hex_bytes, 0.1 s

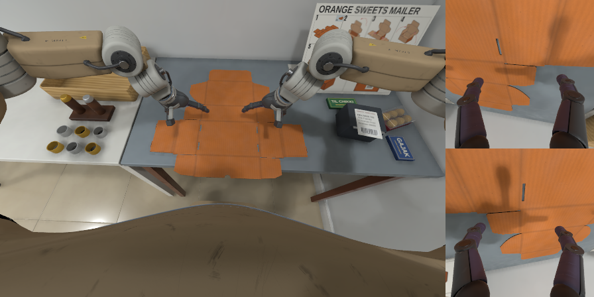R 152 485 394, -16 92 35, -98 -19 4, 125, tips 0 -70 147, 0 72 147. L -133 487 399, 19 92 33, -98 19 4, 126, tips 0 74 146, 0 -74 147. Base. Head 3 63. Camera 1338, 0 89 45, 100 0 0

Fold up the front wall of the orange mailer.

7FE8027FB800800800000800800800800800800800800800800800800000800800800800800800800800800800800
